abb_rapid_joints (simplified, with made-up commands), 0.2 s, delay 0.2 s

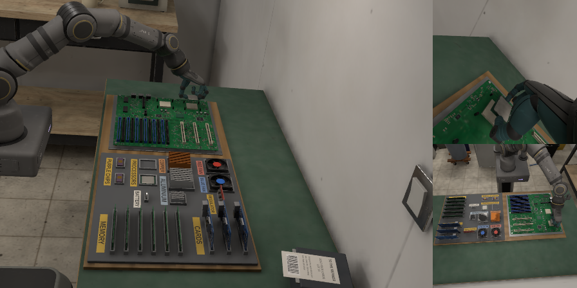R joints -20 48 13 68 -42 38 53, 618 251 50, 0 0 -100, 100 1 0, 20, tips 14 17 91, 15 61 92, 5 38 53. Torso joints 543. Base. Camera 411 -1322 798, 17 85 -49, 98 -12 13
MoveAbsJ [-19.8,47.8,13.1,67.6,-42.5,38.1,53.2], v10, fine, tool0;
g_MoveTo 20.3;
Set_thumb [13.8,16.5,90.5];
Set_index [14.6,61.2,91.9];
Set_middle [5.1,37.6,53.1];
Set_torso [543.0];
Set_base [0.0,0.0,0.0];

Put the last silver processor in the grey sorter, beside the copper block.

MoveAbsJ [-12.1,34.4,12.1,88.3,-41.8,28.5,51.8], v500, fine, tool0;
g_MoveTo 5.6;
Set_thumb [14.3,21.4,89.5];
Set_index [14.3,54.2,89.8];
Set_middle [5.1,38.4,52.3];
Set_base [0.0,0.2,0.0];
